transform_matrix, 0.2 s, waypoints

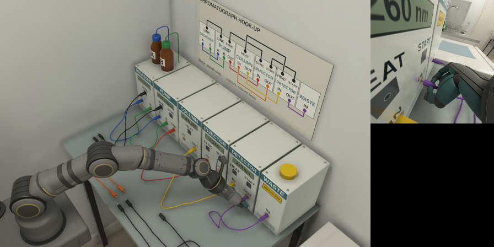R 644 -338 51, 55 -3 -83, -7 -100 -1, 1, tips 14 29 90, 15 48 91, 6 38 52. Base. Camera 20 -854 1163, 44 59 -68, 79 -61 -1
matrix: 0.832 -0.067 0.551 0.644 -0.060 -0.998 -0.031 -0.338 0.552 -0.007 -0.834 0.051; gripper: 0.001; thumb: 0.014 0.029 0.090; index: 0.015 0.048 0.091; middle: 0.006 0.038 0.052
base: 0.000 0.000 0.000

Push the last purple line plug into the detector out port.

matrix: 0.830 -0.064 0.554 0.652 -0.057 -0.998 -0.030 -0.335 0.554 -0.007 -0.832 0.053; gripper: 0.000; thumb: 0.018 0.048 0.078; index: 0.019 0.030 0.078
